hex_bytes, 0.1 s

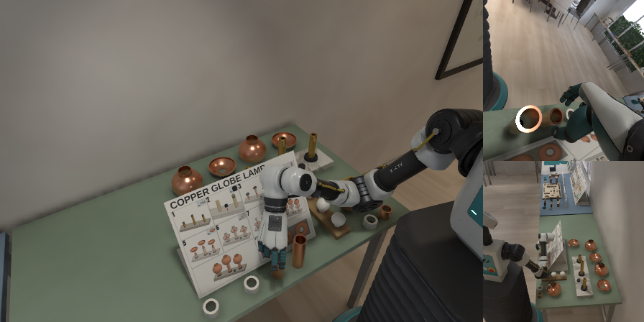R 68 756 497, 0 100 1, -13 1 -99, 52, tips 15 13 125, 24 80 126, 6 80 125, -10 40 67, -21 39 60. Base. Camera 857, -3 64 77, 100 5 0

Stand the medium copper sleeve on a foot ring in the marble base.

8017FB84B7ED80A800737800800800800800800800800800800800800800800800800800800
